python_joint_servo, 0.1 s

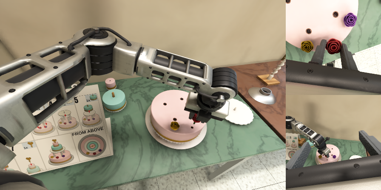R joints 5 56 75 135 -59 87 -7, 259 -308 556, 76 63 -16, 65 -73 22, 110. L joints 85 1 -100 86 -108 78 85, 439 -77 170, 24 -2 -97, -7 -100 0, 32. Torso joints 461. Base. Head 18 46. Camera 116 25 574, 66 21 -72, 31 -95 0
right.servo_j([0.085, 0.984, 1.307, 2.358, -1.033, 1.516, -0.125])
right.gripper.move(0.110)
left.servo_j([1.489, 0.018, -1.749, 1.499, -1.891, 1.353, 1.475])
left.gripper.move(0.032)
torso.move(0.461)
base.move(0.000, 0.000, 0.000)
head.move(0.315, 0.806)

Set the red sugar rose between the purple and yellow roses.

left.servo_j([1.489, 0.024, -1.748, 1.507, -1.893, 1.351, 1.479])
left.gripper.move(0.025)
head.move(0.313, 0.805)
